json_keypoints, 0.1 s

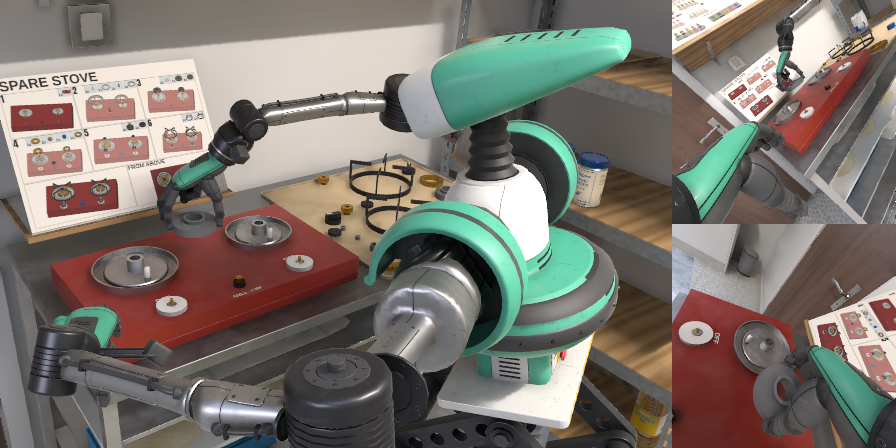R 618 0 143, 1 -2 -100, 82 58 0, 76, tips 16 2 125, 24 93 126, 6 92 126, -10 42 56, -22 41 51. L 479 382 121, 23 -32 -92, -52 76 -39, 90, tips 15 6 125, 21 -99 126, 4 -99 125, -12 -100 122, -28 -99 104. Base. Camera -115 938 729, 38 -81 -44, -89 -44 5
{"right": {"points": [616.8, 1.9, 263.1, 578.9, -27.9, 143.3, 657.0, 27.5, 143.0], "thumb": [15.6, 1.6, 124.8], "index": [23.7, 92.6, 125.7], "middle": [6.3, 92.1, 125.6], "ring": [-10.3, 42.3, 56.2], "little": [-21.8, 41.4, 50.8]}, "left": {"points": [451.5, 420.0, 231.0, 450.3, 423.5, 99.1, 507.7, 340.2, 142.1], "thumb": [15.4, 5.7, 124.8], "index": [21.0, -99.5, 125.7], "middle": [4.1, -98.8, 125.2], "ring": [-12.4, -99.9, 121.6], "little": [-28.0, -99.3, 104.4]}, "base": [0.0, 0.0, 0.000]}

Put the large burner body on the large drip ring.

{"right": {"points": [641.7, 46.2, 265.3, 611.1, 21.8, 144.9, 678.3, 66.7, 145.8], "thumb": [15.3, 21.4, 124.8], "index": [23.4, 83.8, 126.9], "middle": [6.4, 81.5, 124.6], "ring": [-10.5, 42.5, 55.9], "little": [-21.4, 41.4, 50.7]}, "left": {"points": [451.0, 420.1, 230.9, 449.8, 423.4, 99.0, 507.2, 340.1, 142.2], "thumb": [15.4, 5.9, 124.9], "index": [21.0, -99.6, 125.6], "middle": [4.1, -99.0, 125.2], "ring": [-12.4, -99.7, 121.6], "little": [-28.1, -99.9, 104.7]}}
